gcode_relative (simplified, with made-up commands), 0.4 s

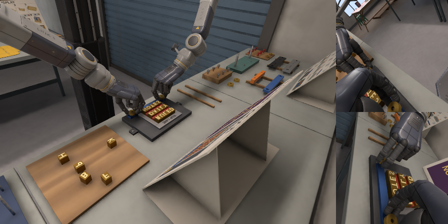R 308 -81 891, 3 8 -100, 49 87 9, 16, tips 16 33 124, 24 62 124, 6 66 126, -10 42 57, -22 42 51. L 313 77 890, -3 -8 -100, 32 94 -9, 16, tips 16 -32 124, 24 -62 124, 6 -64 125, -10 -42 56, -22 -41 51. Base. Camera 771 -430 1305, -51 62 -59, 75 66 5

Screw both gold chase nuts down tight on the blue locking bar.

T1 G91 G1 X1.5 Y2.4 Z-0.1 A-0.3 B0.1 C-38.3 S0.9
T1 M100 (thumb) -0.2 0.8 0.1
T1 M100 (index) -0.2 -0.2 0.8
T1 M100 (ring) 0.4 0.8 -1.0
T2 G91 G1 X-0.1 Y-1.5 Z0.1 A-0.2 B0.0 C-38.4 S1.2
T2 M100 (ring) -0.3 -1.2 -0.6
T2 M100 (little) -0.4 -1.0 0.2
